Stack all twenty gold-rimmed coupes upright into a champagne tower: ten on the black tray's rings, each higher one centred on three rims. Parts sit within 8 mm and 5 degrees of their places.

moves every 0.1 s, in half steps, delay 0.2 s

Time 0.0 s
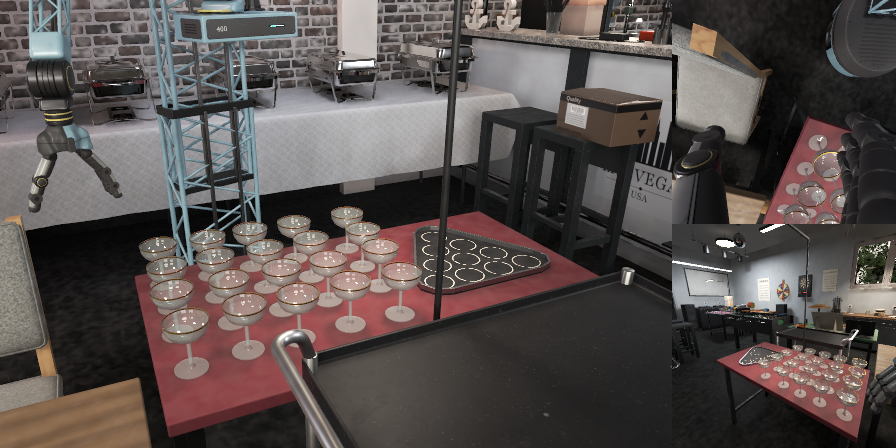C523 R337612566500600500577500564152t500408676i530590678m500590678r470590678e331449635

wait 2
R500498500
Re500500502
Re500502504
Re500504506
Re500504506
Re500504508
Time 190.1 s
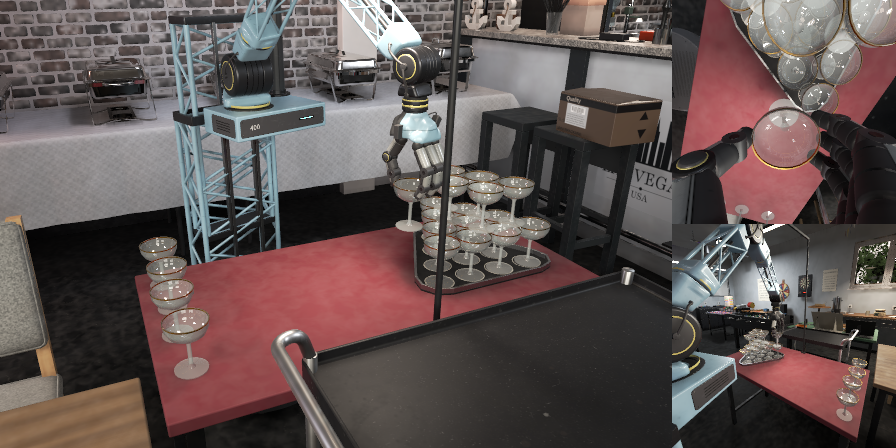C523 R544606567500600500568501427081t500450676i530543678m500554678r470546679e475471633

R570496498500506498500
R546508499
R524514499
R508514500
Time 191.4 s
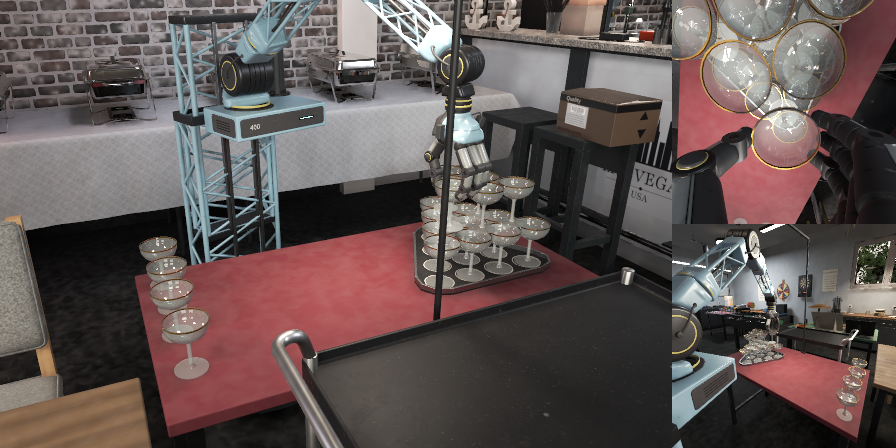C523 R566607567500600500562500422081t500450676i530543678m500554678r470546679e488481632

R506518506496500500500
R504522506
R504518504
R500514500
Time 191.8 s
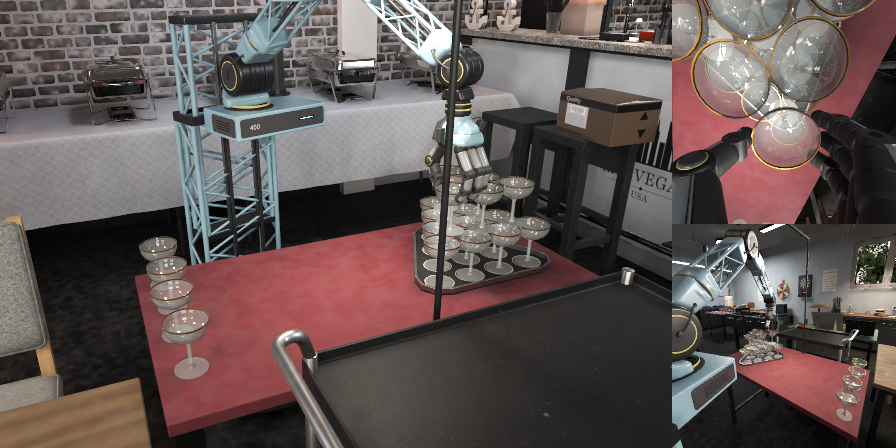C523 R567610568501600497562497421081t500450676i530543678m500554678r470546679e489481633

R500510498
hold
hold
Rt500492500i500506500m500506500r500506500
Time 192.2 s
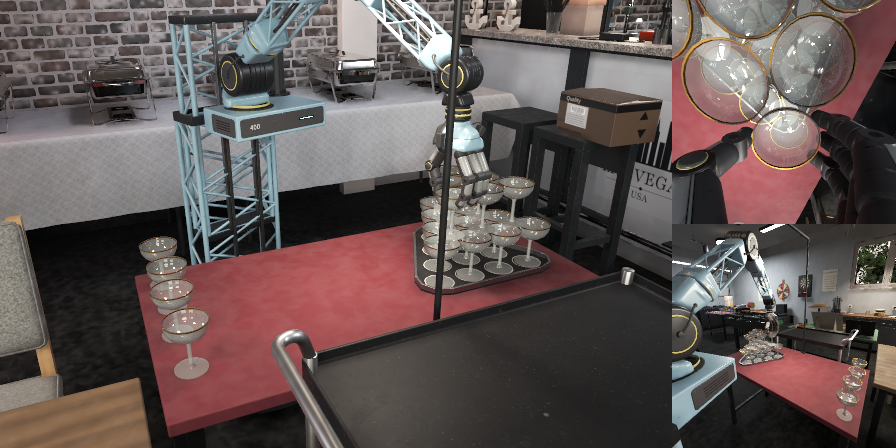C523 R567612568501600496562497421081t500450676i530543678m500554678r470546679e490482633

hold
Rt500492500m500506500r500506500
Rt500492499i500506500m500506499r500505500
Rt500494500i500505500m500504500r500504500
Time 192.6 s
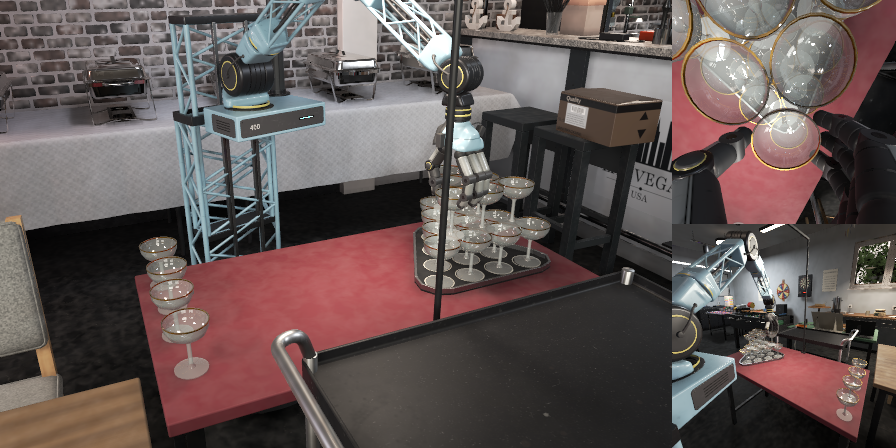C523 R567613568501600496562497421090t500445676i530548678m500559678r470550679e490482633

Ri500505500m500502500
hold
hold
Rt500499500
hold
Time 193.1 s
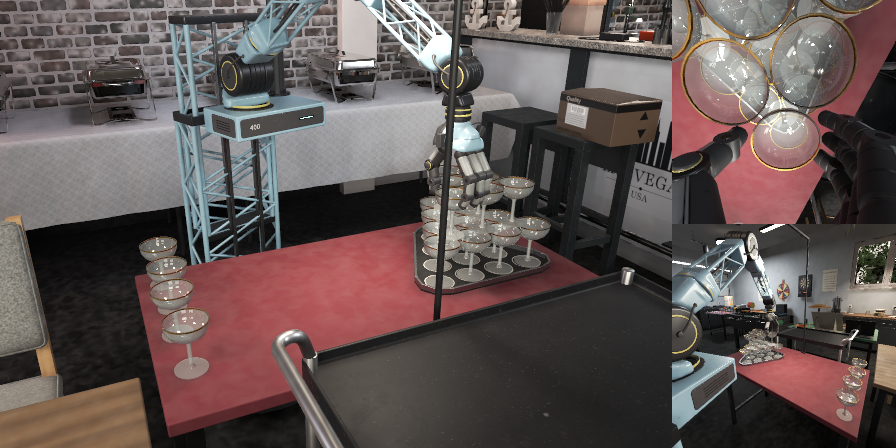C523 R567613568501600496562497421102t500438676i530554678m500563678r470555679e490482633

hold
R500488500
R498474500
R490456497500502498500
R476448493500504500500
R451458481500510500500
R426476470502514500500
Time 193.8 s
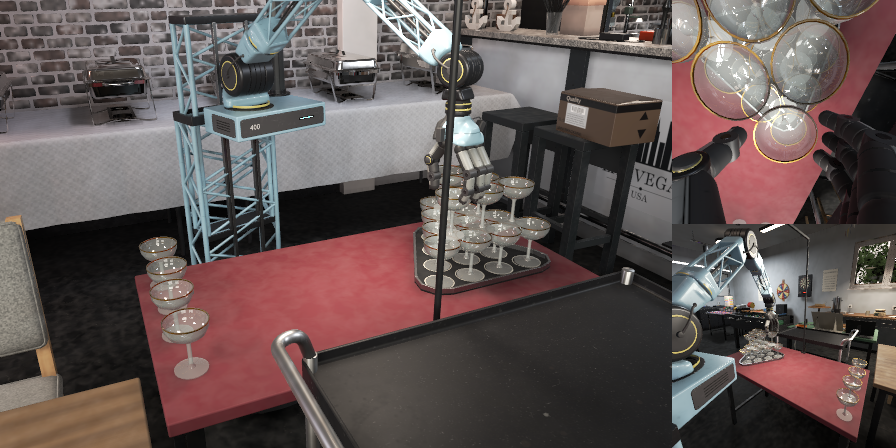C523 R567608568501600496561496421102t500438676i530554678m500563678r470555679e489480634

R404496461502516500500
R394506454502516500500
R394514456502518500500
R394516456500518500500
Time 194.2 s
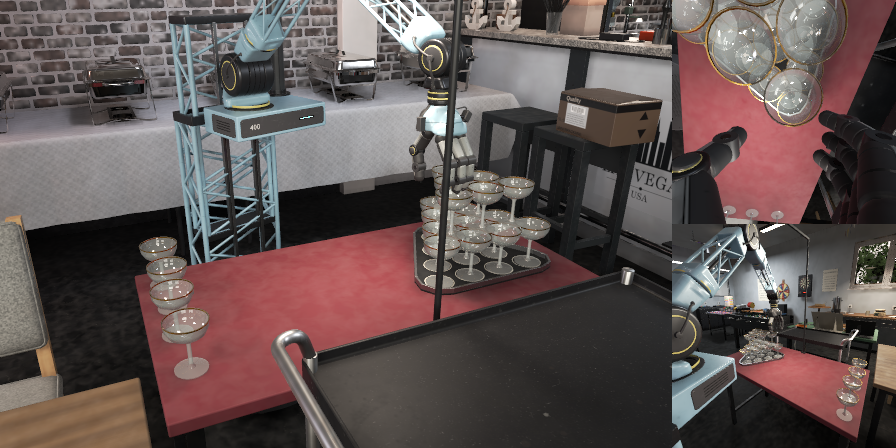C523 R553602562501600496555496416102t500438676i530554678m500563678r470555679e481474634

R392518458500516500500
R392518458502516500500
R394520456502518500500
R394520456500518500500
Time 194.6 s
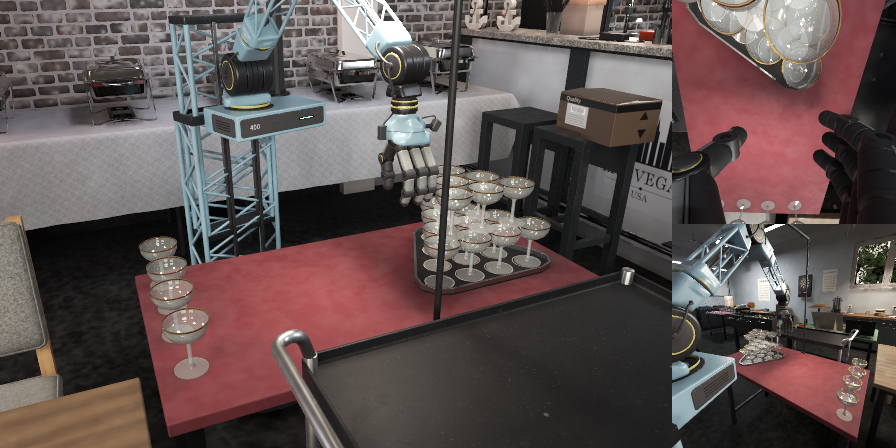C523 R532605554501600497544496410102t500438676i530554678m500563678r470555679e472471631

R394518456500516500500
R394516458500516500500e451502473
R394518456500516500500
R394518456500518500500
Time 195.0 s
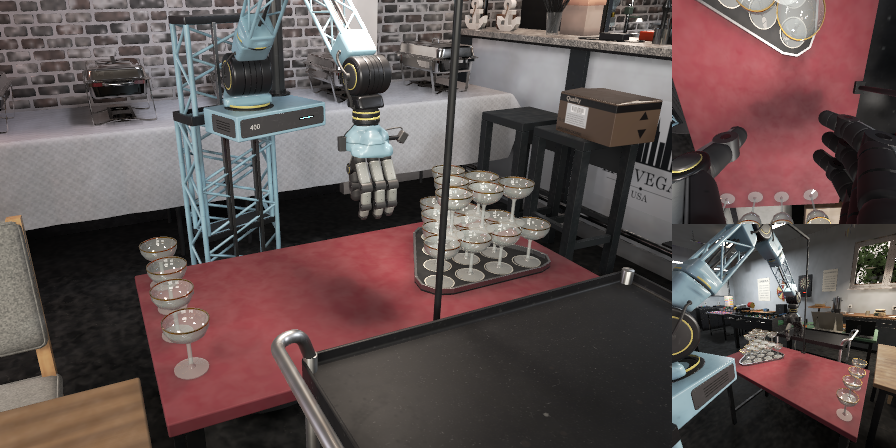C523 R510609545501600497533497406102t500438676i530554678m500563678r470555679e463470627

R394518456502518500500
R394520458502518500500
R392520458500516500500
R392518456500516500500
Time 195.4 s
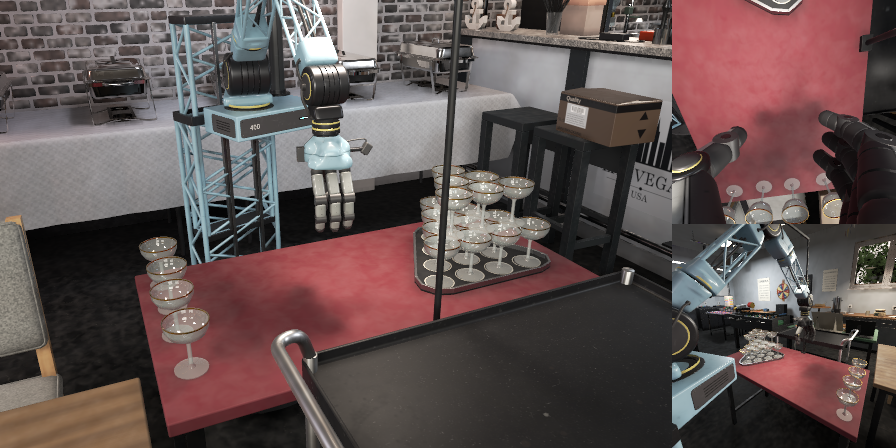C523 R489613536501600498521498402102t500438676i530554678m500563678r470555679e453471621

R394516456500516500500
R394518456500518500500
R394520458500518502500
R394518458500516502500
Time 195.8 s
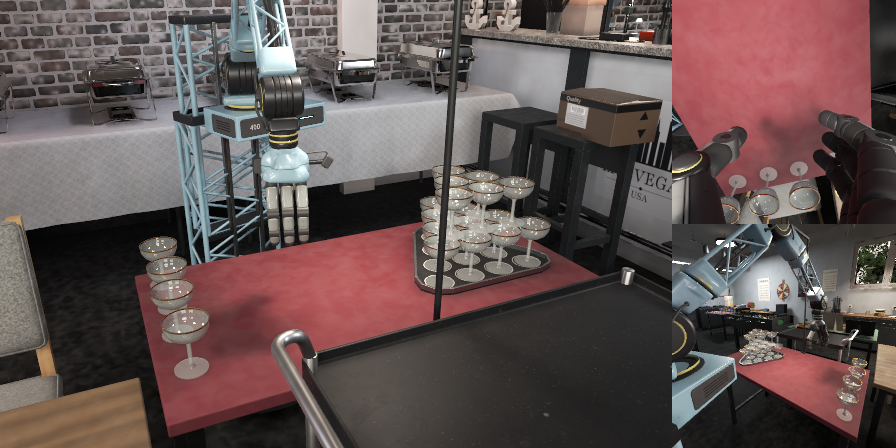C523 R467617527501600498510498400102t500438676i530554678m500563678r470555679e445475615

R394520458500516500500
R394518456500518500500
R394518456500518500500
R396518456500516500500
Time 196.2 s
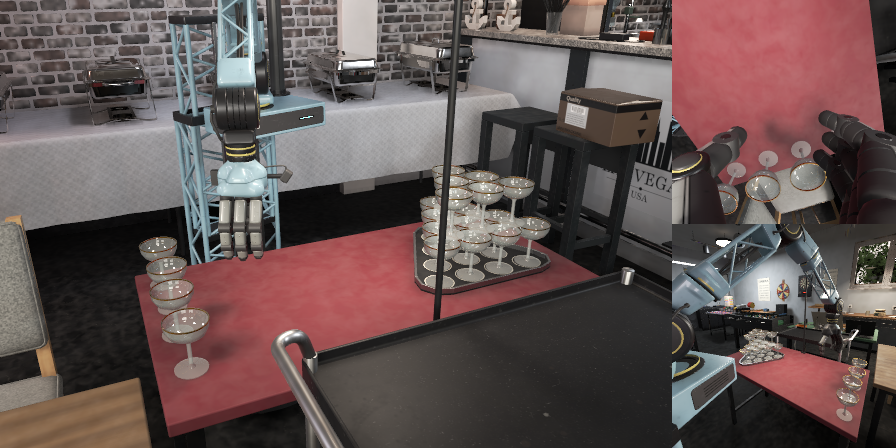C523 R446621518500600499498499400102t500438676i530554678m500563678r470555679e436480609

R400518459500516500500
R408518463500518500500
R425518472500518500500
R441518477498516502500
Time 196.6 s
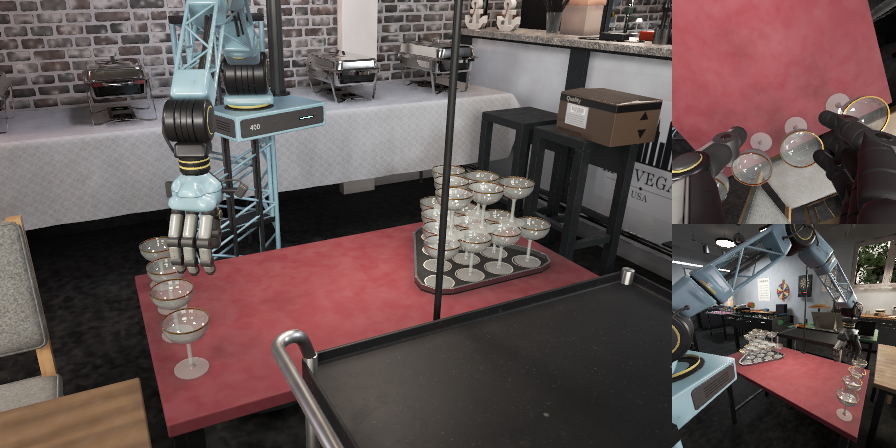C523 R424624509501600500486500401102t500438676i530554678m500563678r470555679e426487603

R459518484500516502500
R477516489500516502500
R488514495500514500500
R494510498498512500500
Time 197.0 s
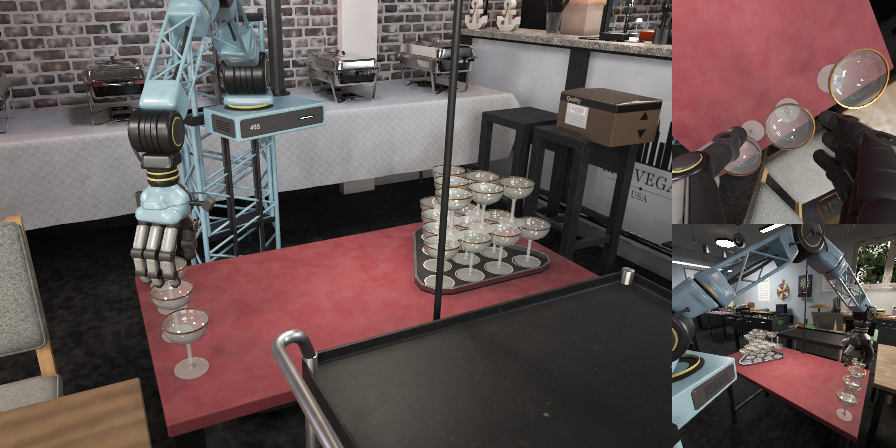C523 R411628504500600500474500403102t500438676i530554678m500563678r470555679e421493599

hold
hold
hold
hold
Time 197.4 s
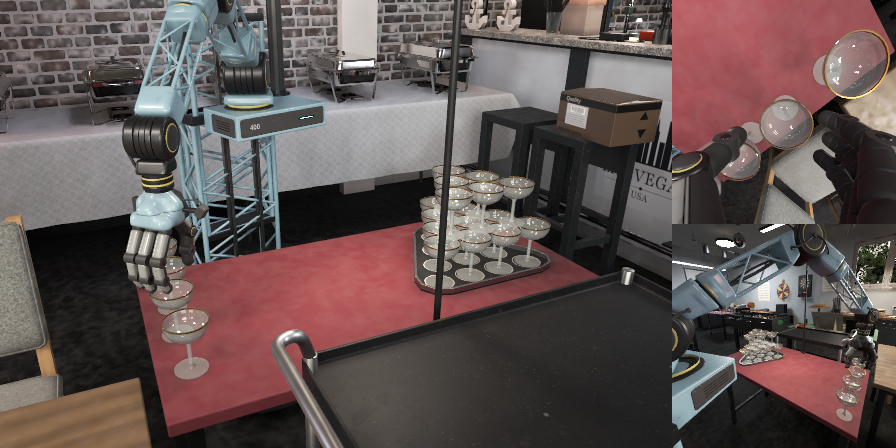C523 R410631503500600500466500406102t500438676i530554678m500563678r470555679e421495598

R500514496
R498530492
R498544492
R498546496
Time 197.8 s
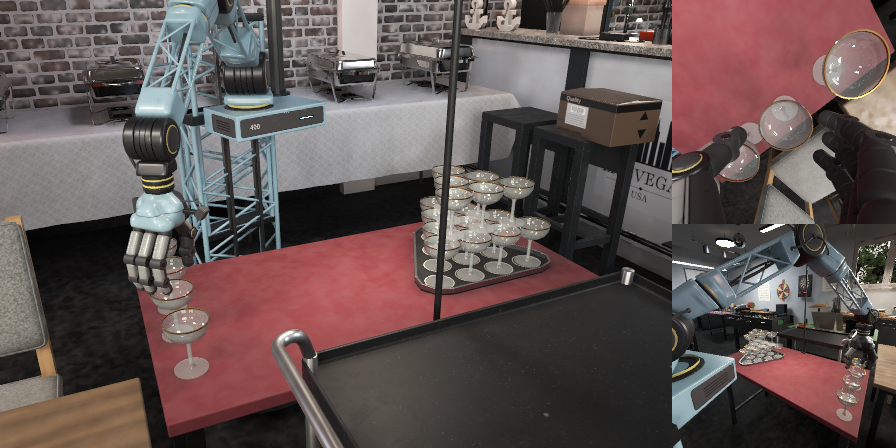C523 R410632503500600499466499406102t500437676i530554678m500563678r470555679e421495598

R498536498500500500500
R500526500
R500512500
hold
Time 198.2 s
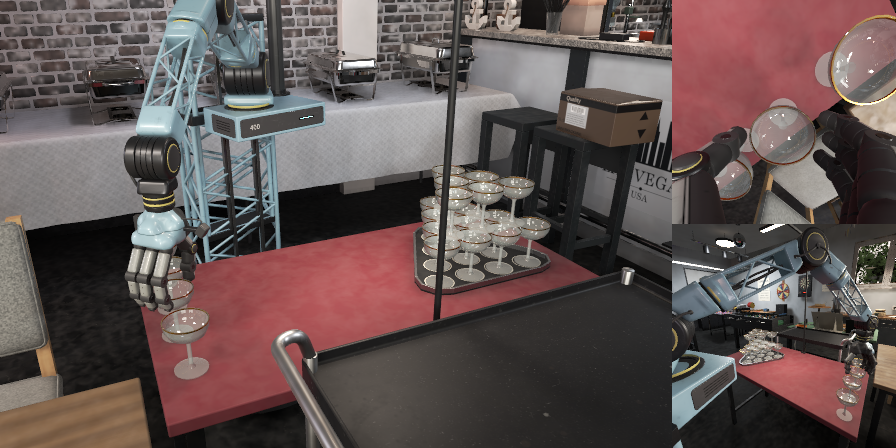C523 R409640502500600500466500406102t500437676i530554678m500563678r470555679e421501594

R500500500
hold
hold
Rt500509500i500494500m500494500r500494500
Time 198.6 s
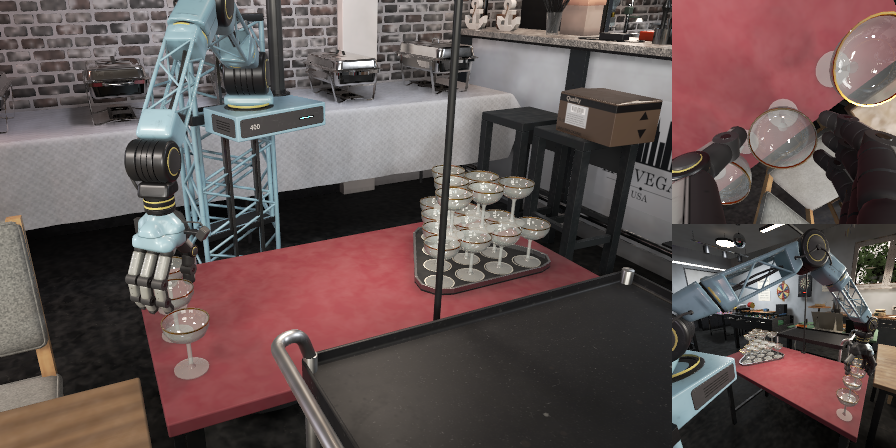C523 R409642502500600500466500406102t500437676i530554678m500563678r470555679e421502594

hold
Rt500509500i500494500m500494500r500494500
Rt500509500i500494500m500494500r500494500
Rt500508500i500495500m500494500r500494500
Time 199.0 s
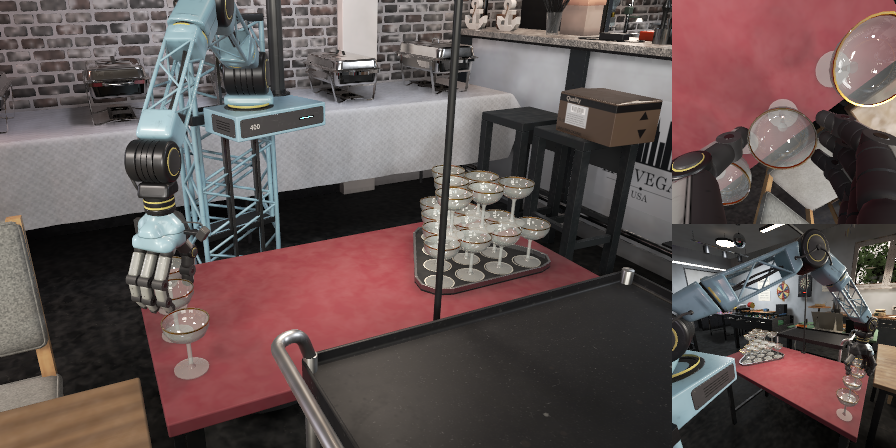C523 R409642502500600500466500406091t500444676i530549678m500558678r470550679e421502594

Rt500508500i500495500m500494500r500494500
Rt500509500i500495500m500494500r500495500
Rt500509499i500495500r500494499
Ri500495500
hold
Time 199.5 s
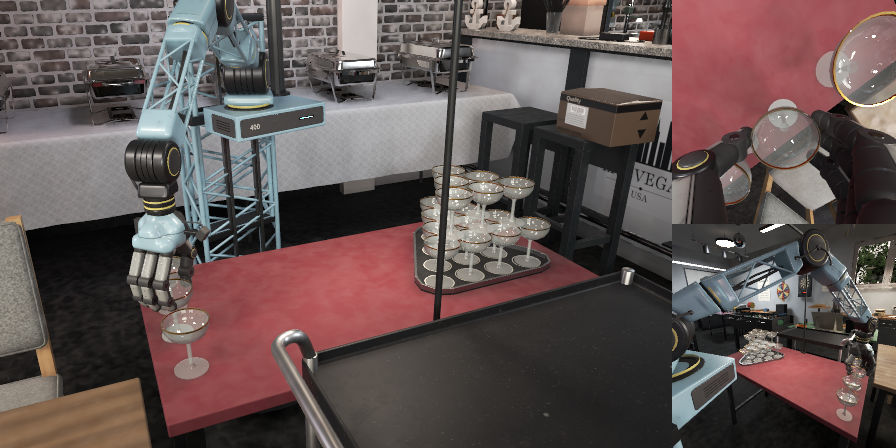C523 R409642502500600500466500406080t500450676i530543679m500553678r470544678e421502594

hold
R500488500
R500472502
R506446504
R518426509
R545420518
R570426532
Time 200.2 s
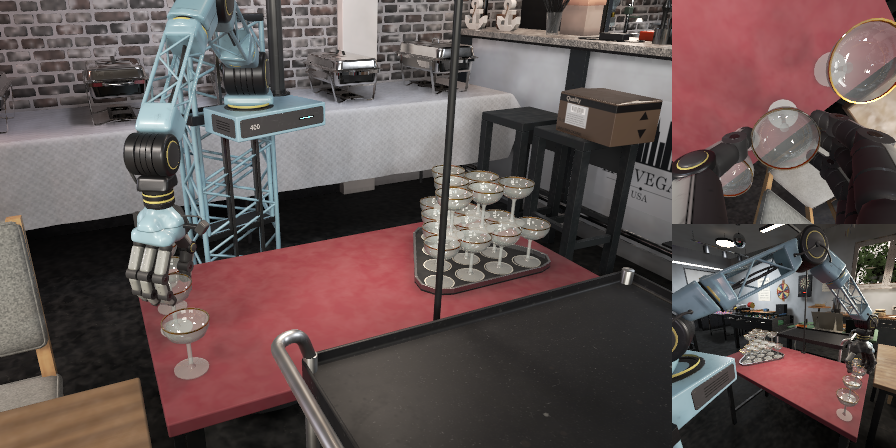C523 R410637502500600500466500406080t500450676i530543679m500553678r470544678e421499595

R588436539e542442540
R596446543e544446540
R598456545
R604462546
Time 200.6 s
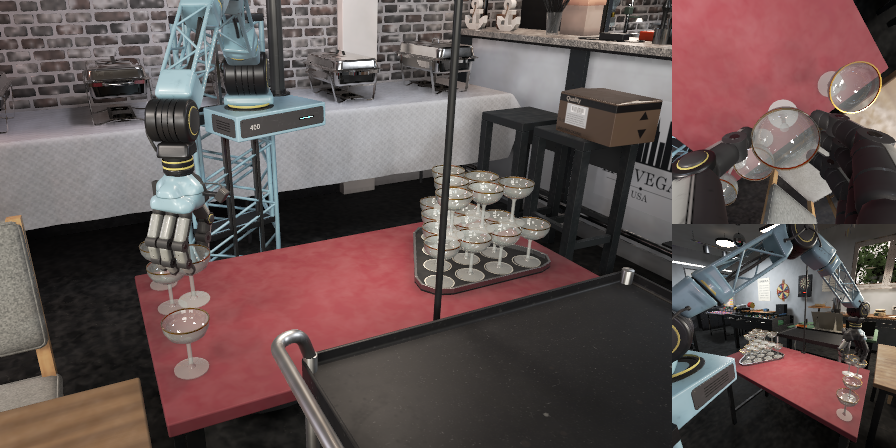C523 R422622508500600499466499406080t500450676i530543679m500553678r470544678e428487603

R604464548502502500500
R602466548
R602466548
R604466546
